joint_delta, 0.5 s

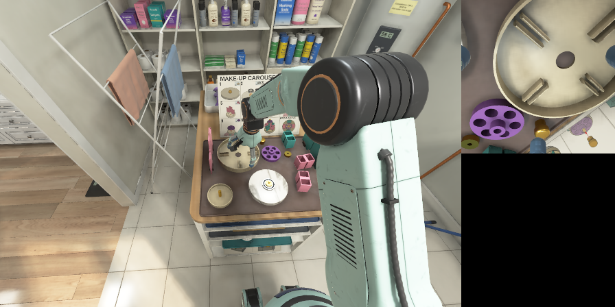R joints -11 31 95 -3 36 0, 555 110 948, 18 3 -98, 96 22 19, 126, tips 0 -71 147, 61 35 147, -61 35 147. Torso joints 286. Base. Camera 49 206 1533, 64 -4 -76, -6 -100 0

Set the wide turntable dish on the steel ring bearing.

R486647239512720493516t500489499i510505499m490506499
